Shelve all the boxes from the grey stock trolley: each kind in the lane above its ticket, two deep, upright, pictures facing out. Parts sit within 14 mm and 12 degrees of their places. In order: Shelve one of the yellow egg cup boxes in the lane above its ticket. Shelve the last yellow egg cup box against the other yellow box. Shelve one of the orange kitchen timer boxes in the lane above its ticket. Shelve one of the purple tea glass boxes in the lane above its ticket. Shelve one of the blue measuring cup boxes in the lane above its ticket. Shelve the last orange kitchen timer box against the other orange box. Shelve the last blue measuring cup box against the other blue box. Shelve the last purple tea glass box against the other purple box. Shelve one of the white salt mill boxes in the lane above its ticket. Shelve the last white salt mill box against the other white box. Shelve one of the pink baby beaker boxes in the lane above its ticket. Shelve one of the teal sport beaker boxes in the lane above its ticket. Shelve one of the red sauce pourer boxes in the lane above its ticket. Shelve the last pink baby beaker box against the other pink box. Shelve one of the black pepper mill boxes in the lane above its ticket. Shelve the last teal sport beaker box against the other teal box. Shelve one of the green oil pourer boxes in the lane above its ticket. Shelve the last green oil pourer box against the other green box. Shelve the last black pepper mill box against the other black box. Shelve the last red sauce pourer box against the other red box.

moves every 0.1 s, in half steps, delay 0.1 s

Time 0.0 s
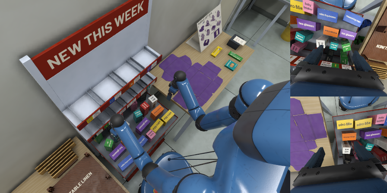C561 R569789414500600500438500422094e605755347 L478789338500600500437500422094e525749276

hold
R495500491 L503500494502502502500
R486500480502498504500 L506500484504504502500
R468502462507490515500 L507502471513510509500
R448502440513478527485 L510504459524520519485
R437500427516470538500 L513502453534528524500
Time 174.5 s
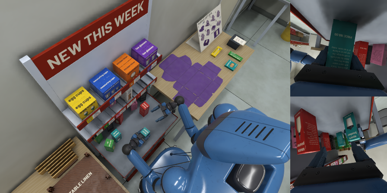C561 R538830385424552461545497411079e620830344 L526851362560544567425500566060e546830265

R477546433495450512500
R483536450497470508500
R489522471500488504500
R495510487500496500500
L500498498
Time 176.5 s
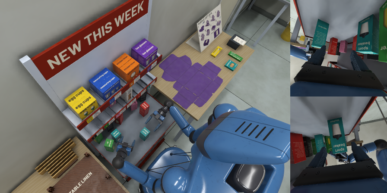C561 R532842369440544433575500434079e617830347 L492833342523558578404500529079e545830264

hold
hold
R493506491
R482514480500498500500
R471522467
R464526458
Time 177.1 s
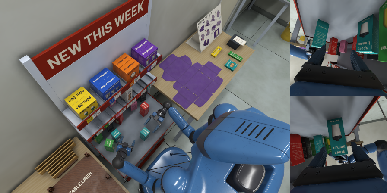C561 R529844366441544432575500434079e617830347 L492833342524558578404500529079e545830264

R466526460
R473522469
R478516476
R484512480
R489508487
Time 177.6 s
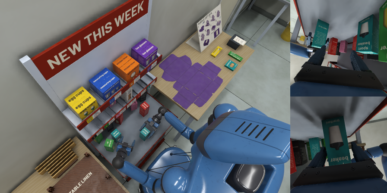C561 R521850356441544432575500434079e617830345 L492833342524558578404500529079e545830264

R493506491500500500479
hold
R498500498
hold
hold
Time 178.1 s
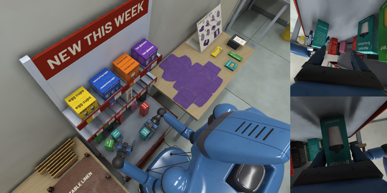C561 R520851355441544432575500434065e617830345 L492833342524558578404500529079e545830264

hold
hold
R500500500500500500497
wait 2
R500496500
R500484500
R502466502500502500500
R508440517500510500500
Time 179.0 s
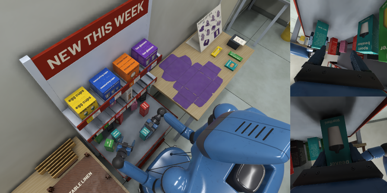C561 R520849355441544432575500434060e617830345 L492833342524558578404500529079e545830264

R515420534500522500500
R517410554500536502500
R517406572500548502500
R515408586498554500500
R512414596498558500500
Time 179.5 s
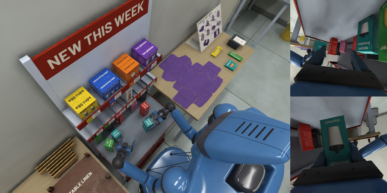C561 R524826369423544455551500414060e621830343 L492833342524557578404500529079e545830264

R509420604500560500500
R507424609500560502500
R506426613500562502500
R508428613502564500500
R513426612502564500500
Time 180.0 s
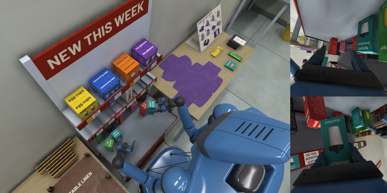C561 R526805398410544504495500400060e618830346 L492833342524557578404500529079e545830264

R515422610500564500500
R521418605500560500500
R526414595500554500500
R530416581502546500500
R529424565502534500500
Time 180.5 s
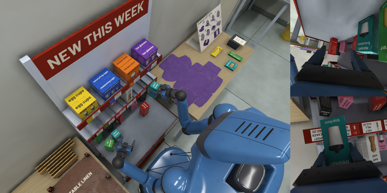C561 R532782426426544551443500417060e604826363 L492833342524558578404500529079e545830264

R524442545500520500500
R513464526
R507482511
hold
hold
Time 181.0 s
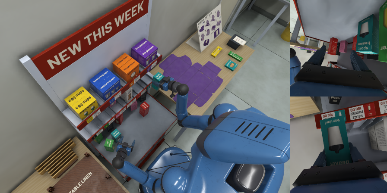C561 R537772435433544560434500425060e595820376 L492833342524558578404500529079e545830264

hold
hold
R487500511
R473500523
R458500538
R447498549
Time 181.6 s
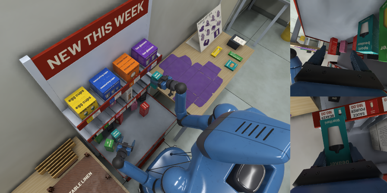C561 R533772438433544560434500425060e594819377 L492833342524558578404500529079e545830264

R440498552
R440498552
R443502550
R447506547
R456508538
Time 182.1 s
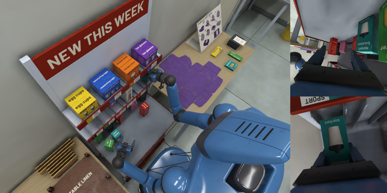C561 R517773453433544559434500425060e586813383 L492833342524558578404500529079e545830264

R465510531
R473510525
R480510518
R489514509
R496516504
